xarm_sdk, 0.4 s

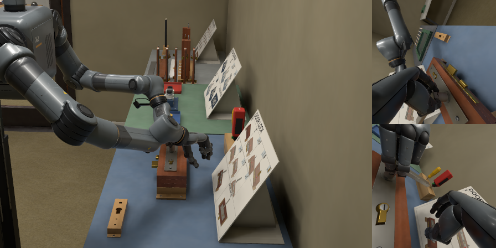R 636 10 110, 35 7 -93, 61 74 29, 34, tips 17 21 123, 26 72 125, 6 72 125, -13 40 67. L 529 128 125, 48 4 -88, -1 100 4, 14, tips 17 -31 123, 25 -61 125, 6 -61 124, -14 -43 56. Base. Camera 586 -1481 826, 0 93 -37, 100 1 3
right.set_servo_cartesian([635.5, 9.9, 109.9, 163.0, 12.3, 136.6])
right.set_gripper_position(303)
right.move_thumb(17.2, 21.2, 123.5)
right.move_index(25.8, 71.9, 124.9)
right.move_middle(5.6, 71.9, 124.8)
right.move_ring(-13.1, 40.5, 66.7)
left.set_servo_cartesian([529.0, 128.0, 124.7, 177.1, 28.7, 179.1])
left.set_gripper_position(121)
left.move_thumb(17.2, -30.6, 123.4)
left.move_index(24.7, -60.7, 125.2)
left.move_middle(5.6, -60.8, 124.4)
left.move_ring(-13.6, -43.1, 56.1)
base.move(0.0, 0.0, 0.0)

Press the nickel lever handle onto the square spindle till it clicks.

right.set_servo_cartesian([635.5, 10.0, 110.0, 163.0, 12.3, 136.6])
right.move_thumb(17.1, 20.9, 123.5)
right.move_index(25.8, 72.0, 124.8)
right.move_middle(5.6, 71.7, 124.7)
right.move_ring(-13.2, 40.5, 66.8)
left.set_servo_cartesian([528.5, 131.5, 113.9, 176.9, 28.8, 179.6])
left.set_gripper_position(5)
left.move_thumb(22.5, -64.5, 108.4)
left.move_index(22.7, -40.4, 117.0)
left.move_middle(5.6, -45.0, 116.5)
left.move_ring(-13.4, -42.6, 56.5)
